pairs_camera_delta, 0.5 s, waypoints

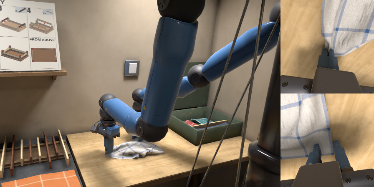R -14 225 1217, -5 97 26, -77 -20 61, 31. L -140 251 1054, -3 96 27, 73 21 -65, 3. Base. Camera 549, 5 -96 -26

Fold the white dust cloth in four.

R: position x=+6 y=+4 z=-4 rotation rx=-1.2 ry=+0.1 rz=-0.6 grip=-22 | L: position x=+0 y=+0 z=+0 grip=-1 | base forward=+0 left=+0 turn_left=+0.0
